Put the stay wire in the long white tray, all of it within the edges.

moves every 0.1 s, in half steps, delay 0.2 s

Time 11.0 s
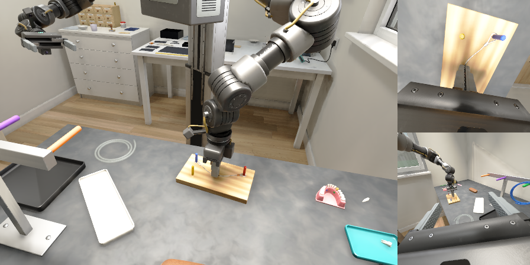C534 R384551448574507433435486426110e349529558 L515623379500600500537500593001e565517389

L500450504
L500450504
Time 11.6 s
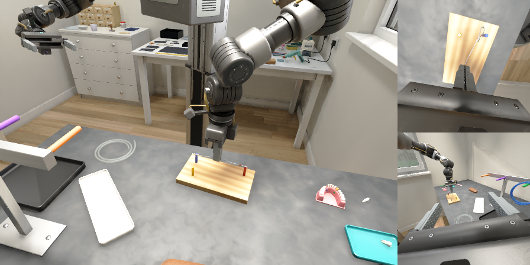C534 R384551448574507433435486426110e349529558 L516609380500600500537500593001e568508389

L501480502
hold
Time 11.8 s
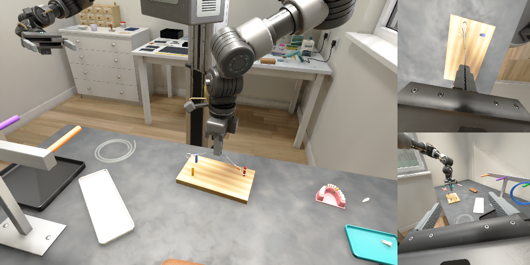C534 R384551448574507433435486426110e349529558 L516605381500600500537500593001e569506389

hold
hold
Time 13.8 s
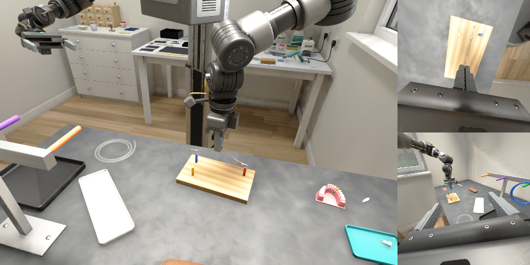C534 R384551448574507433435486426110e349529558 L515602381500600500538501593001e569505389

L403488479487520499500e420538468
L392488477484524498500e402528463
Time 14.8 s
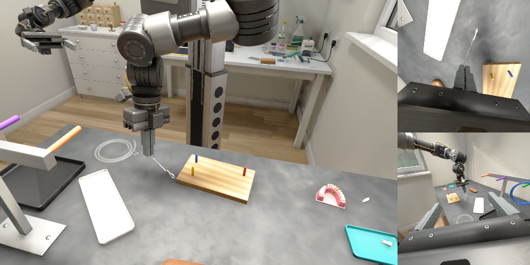C534 R384551448574507433435486426110e349529558 L463600369496597476571520567001e518512376

L397510481486522500500
L410508482488518500500
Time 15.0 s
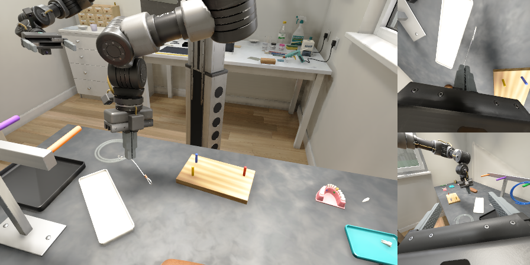C534 R384551448574507433435486426110e349529558 L451601367494595471577523559001e508513377

L429506486493514500500
L450506492496508500500
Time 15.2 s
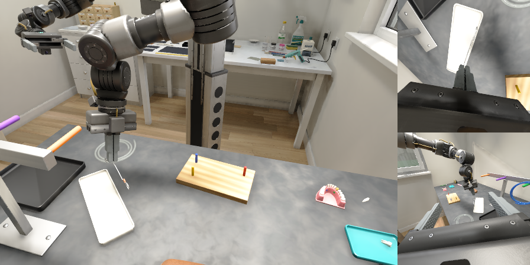C534 R384551448574507433435486426110e349529558 L440602365492594467581525552001e500514378

L475504497496504500500
hold
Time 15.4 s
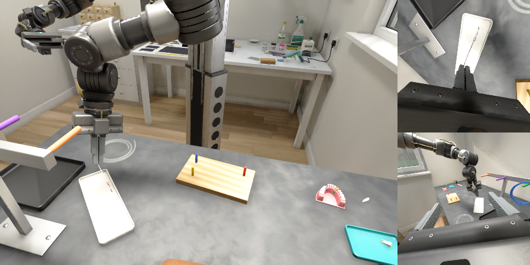C534 R384551448574507433435486426110e349529558 L434602363491593465584526548001e495514380

hold
hold
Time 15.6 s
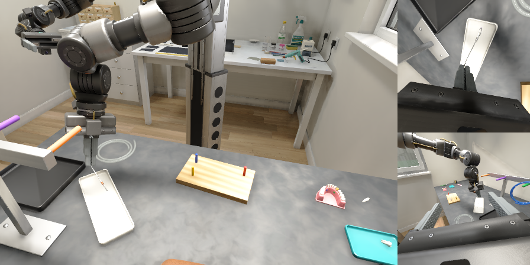C534 R384551448574507433435486426110e349529558 L432603363491593464584527547001e494515380

hold
L500500500
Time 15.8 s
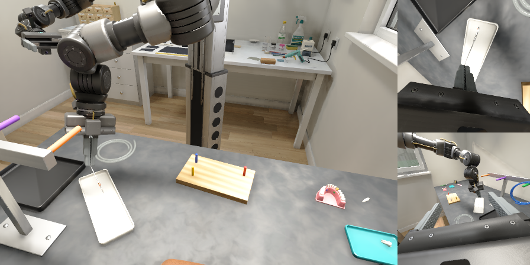C534 R384551448574507433435486426110e349529558 L432603363490593464584527547001e494515380

L502502499
L505510497
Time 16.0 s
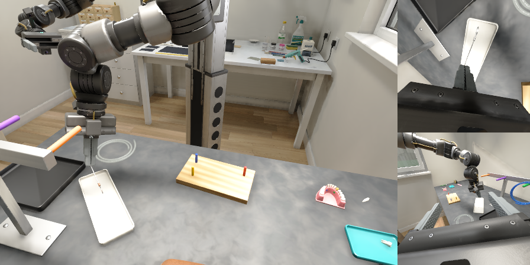C534 R384551448574507433435486426110e349529558 L432603363490593464584527547001e494515380

L510522493499498498500
L517536489497494499500
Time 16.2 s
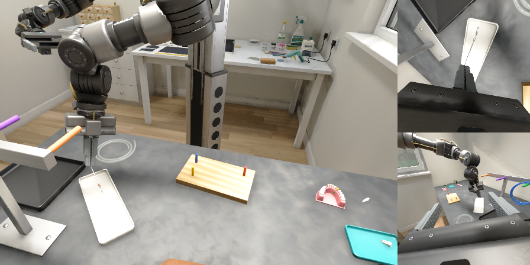C534 R384551448574507433435486426110e349529558 L432603363490593464584527547001e494515380

L517544486496492498500
L515550486496492498500
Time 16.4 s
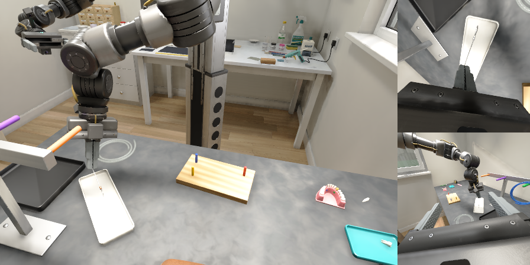C534 R384551448574507433435486426110e349529558 L433606362491592463584527548001e494516380

L506554484496494498500
L500556481496496498500
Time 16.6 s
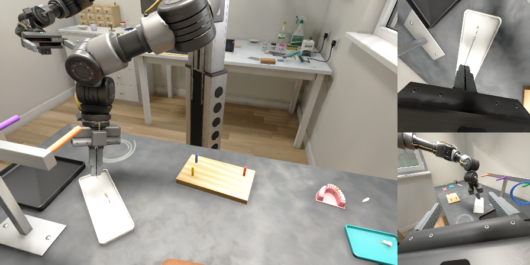C534 R384551448574507433435486426110e349529558 L435612360493592461582527550001e494520381

L491554479
L489548483498498501500
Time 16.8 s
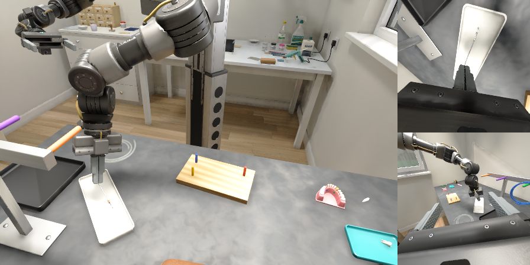C534 R384551448574507433435486426110e349529558 L435618358495592460582527551001e492523383

L489544486
L491534489
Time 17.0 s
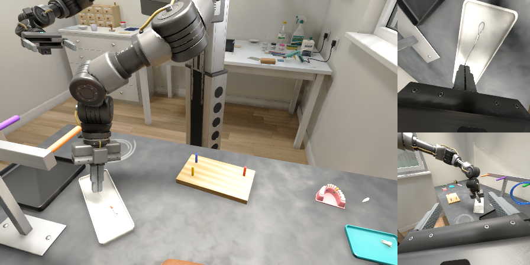C534 R384551448574507433435486426110e349529558 L434622357495591460581527551001e491524384

L493522493
L497510495
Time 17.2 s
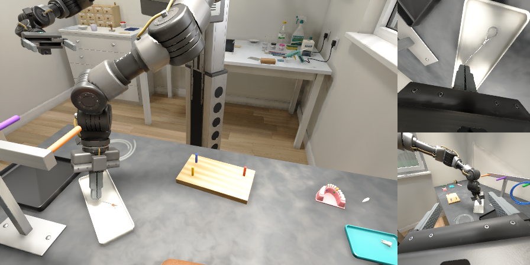C534 R384551448574507433435486426110e349529558 L433627355495591460581527552001e488528387

hold
hold
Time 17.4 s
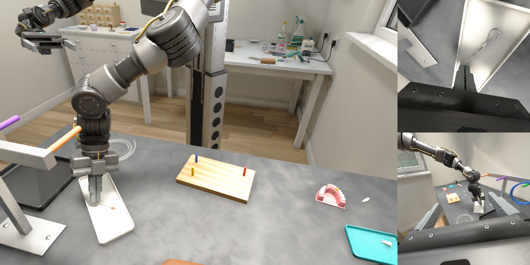C534 R384551448574507433435486426110e349529558 L432628355495591460581527552001e487528387

hold
L501500502500500500510
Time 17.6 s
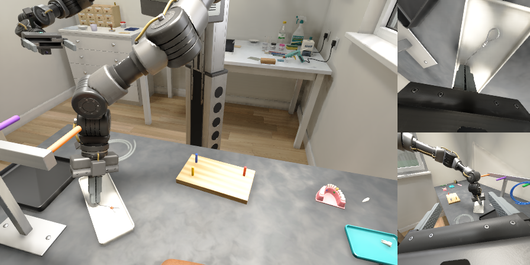C534 R384551448574507433435486426110e349529558 L432628355495591459581528552001e487529388

L501500502500500500508
hold
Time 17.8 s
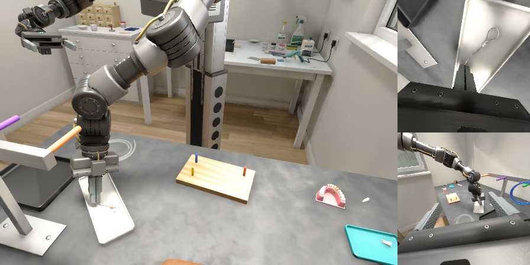C534 R384551448574507433435486426110e349529558 L432628355495591459581528552001e487529388

hold
hold
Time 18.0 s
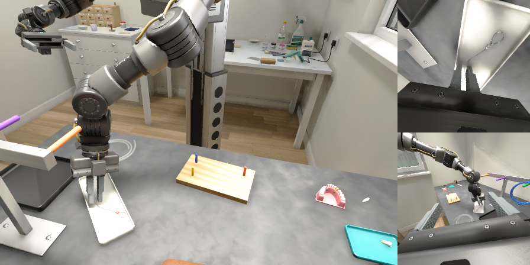C534 R384551448574507433435486426110e349529558 L432629355495591459581528552008e487529388

L500492500
L501484502
L500470504
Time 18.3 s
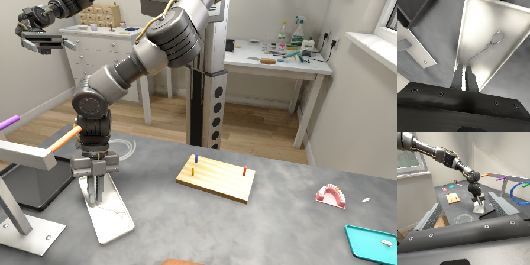C534 R384551448574507433435486426110e349529558 L433628355495591459581528552008e487529387

L500462507
L500468504
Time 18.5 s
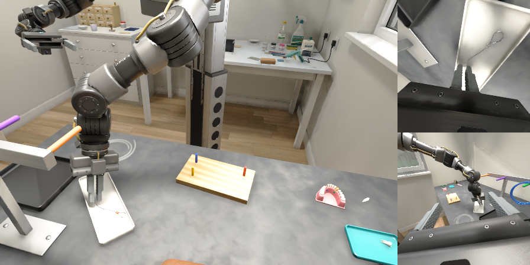C534 R384551448574507433435486426110e349529558 L433627355495591459581528552008e488527386

L501486502
hold
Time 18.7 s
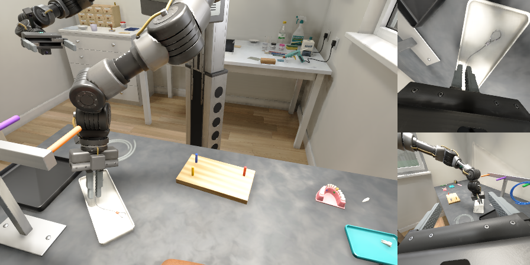C534 R384551448574507433435486426110e349529558 L433622356495591459581528552008e489525385

hold
hold
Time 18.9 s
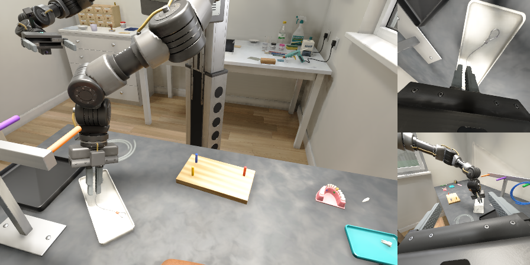C534 R384551448574507433435486426110e349529558 L433621356495591459581528552008e489525385

L500484519503500501540
L503466538508502505540
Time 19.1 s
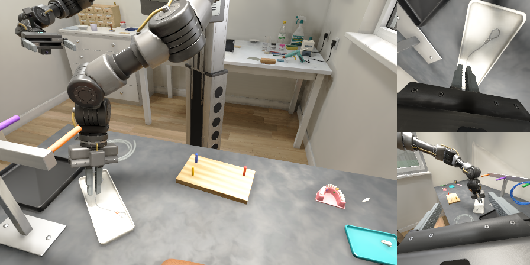C534 R384551448574507433435486426110e349529558 L433622356495591459581528552008e489525385

L506450561512504507540
L508444576515504509540
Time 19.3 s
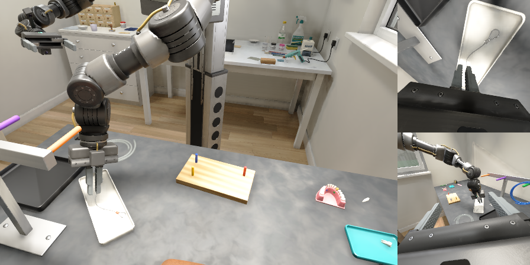C534 R384551447574507433435486426110e349529558 L432620358494592461581527552011e491523384

L507438588519504511537
L507438588519506511500
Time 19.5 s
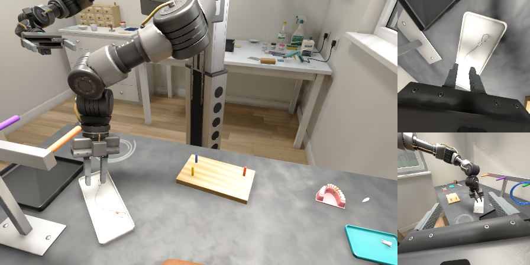C534 R384551448574507433435486426110e349529558 L433614365491593465581528552040e495521381

L507442584518506510500
L506452572514504507500
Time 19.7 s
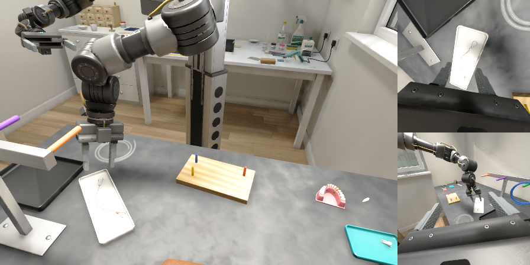C534 R384551448574507433435486426110e349529558 L434608374486595471580528552069e499518380

L504464554512502504500
L503476538508502502500
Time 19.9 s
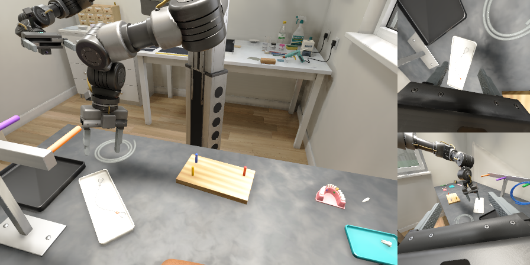C534 R384551448574507433435486426110e349529558 L435602382482596477581528552070e502516378

L501488521
L501496509503500501500
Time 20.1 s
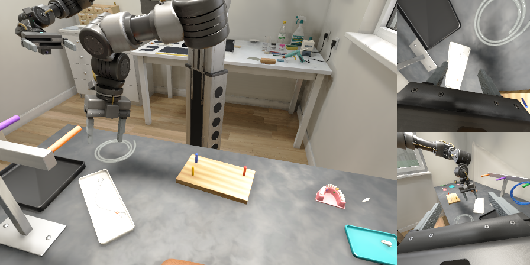C534 R384551448574507433435486426110e349529558 L435599386481596479581527553070e502516378

hold
hold
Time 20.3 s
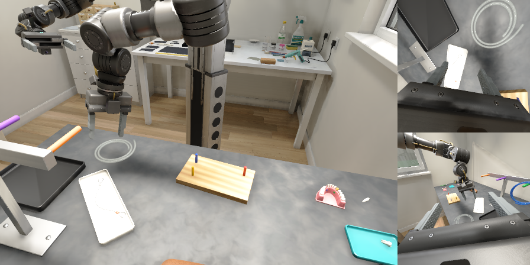C534 R384551448574507433435486426110e349529558 L435598389481596481581527553070e502515378

hold
hold
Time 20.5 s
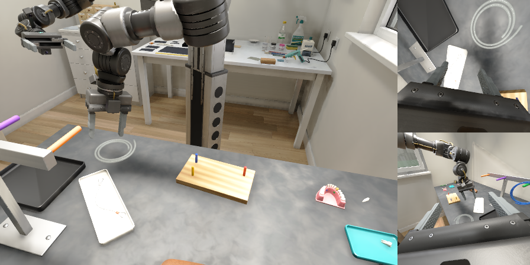C534 R384551448574507433435486426110e349529558 L435598389480596482581527553070e502515378

hold
hold
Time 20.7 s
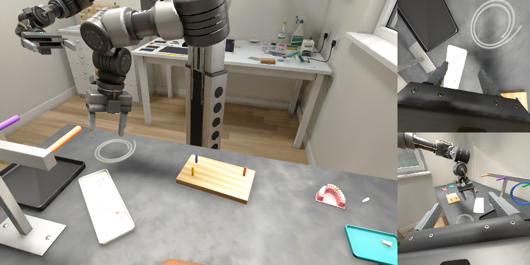C534 R384551448574507433435486426110e349529558 L435598389480596482581526553070e502515378

hold
hold
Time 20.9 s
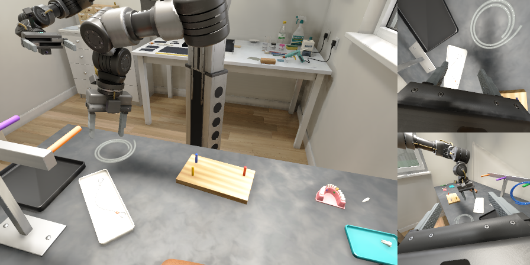C534 R384551448574507433435486426110e349529558 L435598389480596482581526553070e502515378

hold
hold
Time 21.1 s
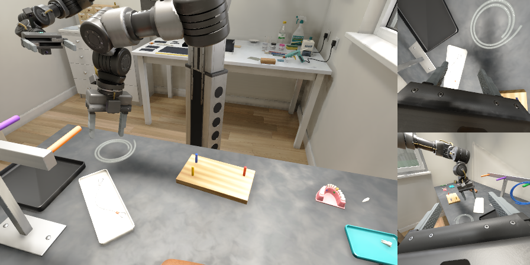C534 R384551448574507433435486426110e349529558 L435598389480596482581526553070e502515378

hold
hold
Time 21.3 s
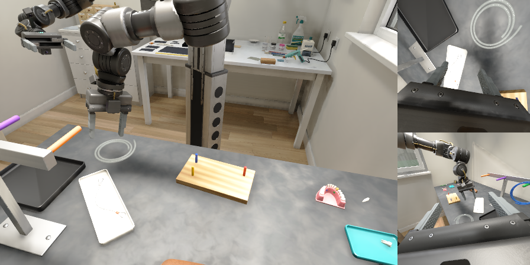C534 R384551448574507433435486426110e349529558 L435598389480596482581526553070e502515378

done
